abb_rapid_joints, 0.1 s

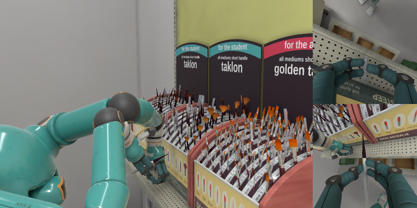R joints 91 34 -39 121 72 -80 162, 394 115 197, 25 70 -67, 54 -68 -50, 3, tips 0 -10 145, 12 9 146, -12 10 146. L joints 135 2 126 120 -103 -71 -129, 379 388 32, 0 -2 -100, -75 66 -2, 3, tips 0 11 129, 12 -9 130, -12 -9 130. Torso joints 449. Camera 564 -833 520, -14 98 -15, 99 14 -2
T_ROB_R: MoveAbsJ [91.2,34.0,-38.9,121.3,72.4,-79.9,162.4], vmax, fine, tool0;
T_ROB_R: g_MoveTo 2.9;
T_ROB_R: Set_thumb [0.0,-10.4,144.9];
T_ROB_R: Set_index [11.5,9.4,146.1];
T_ROB_R: Set_middle [-11.5,9.9,146.3];
T_ROB_L: MoveAbsJ [134.6,2.2,126.2,120.2,-102.7,-71.2,-128.7], vmax, fine, tool0;
T_ROB_L: g_MoveTo 3.0;
T_ROB_L: Set_thumb [0.0,11.2,128.8];
T_ROB_L: Set_index [11.5,-8.9,129.9];
T_ROB_L: Set_middle [-11.5,-8.9,129.9];
Set_torso [448.9];

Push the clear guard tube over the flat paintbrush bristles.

T_ROB_R: g_MoveTo 0.0;
T_ROB_R: Set_thumb [0.0,4.4,137.2];
T_ROB_R: Set_index [11.5,-3.4,140.2];
T_ROB_R: Set_middle [-11.5,-3.8,140.4];
T_ROB_L: MoveAbsJ [135.3,2.0,124.9,118.3,-105.7,-75.3,-119.1], vmax, fine, tool0;
T_ROB_L: g_MoveTo 0.0;
T_ROB_L: Set_thumb [0.0,2.2,122.8];
T_ROB_L: Set_index [11.5,-1.0,125.9];
T_ROB_L: Set_middle [-11.5,-1.0,125.9];
